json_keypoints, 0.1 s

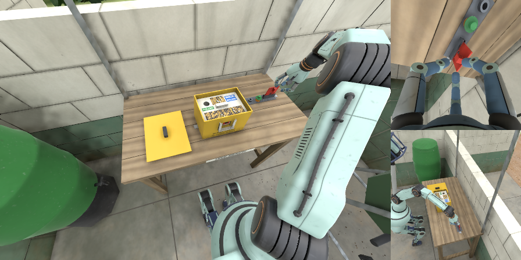R 509 -424 120, 30 0 -95, 95 2 30, 28, tips 0 -22 147, 19 11 147, -19 11 147. Base. Camera 51 192 602, 52 -14 -84, -25 -97 0
{"arm": {"points": [472.4, -424.2, 234.5, 486.1, -424.3, 112.9, 531.8, -423.1, 127.5], "thumb": [0.0, -22.3, 146.6], "index": [18.9, 10.8, 146.6], "middle": [-19.0, 10.7, 146.6]}, "base": [0.0, 0.0, 0.000]}

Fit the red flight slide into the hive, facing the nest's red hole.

{"arm": {"points": [476.3, -424.8, 221.4, 490.1, -424.0, 99.8, 536.2, -423.3, 114.6], "thumb": [0.0, -22.6, 147.1], "index": [19.2, 11.1, 146.7], "middle": [-19.3, 11.0, 146.7]}, "base": [0.2, 0.2, 0.000]}
